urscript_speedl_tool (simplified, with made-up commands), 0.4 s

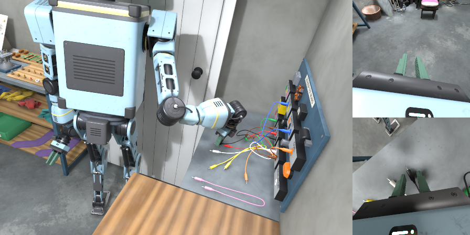R 299 773 921, -14 98 12, 63 -1 77, 29. L -606 1094 994, -34 55 -77, -84 19 50, 22. Base. Camera 1598, 6 58 82, 99 -11 0

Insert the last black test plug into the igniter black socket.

right: speedl(in_tool([-0.002, 0.000, 0.005, 0.00, -0.02, 0.00]), a=5)
right: rq_move(249)
left: speedl(in_tool([0.000, 0.000, 0.000, 0.00, 0.00, 0.00]), a=5)
left: rq_move(204)
set_base([0.000, 0.000, 0.000])
